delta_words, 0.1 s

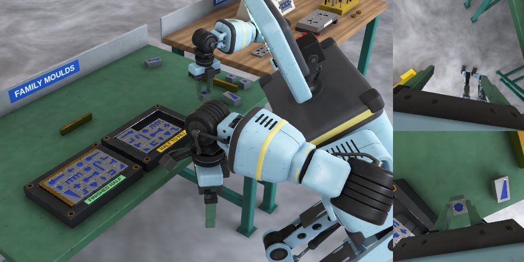R 28 910 1557, 0 100 0, 83 0 55, 35. L 21 721 763, 0 100 0, -12 0 99, 110. Base. Camera 997, 0 57 82, 100 0 0

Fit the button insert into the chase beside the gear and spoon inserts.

R left 40 up 15 near 29 ccw 3 close 10 L left 1 B500500500
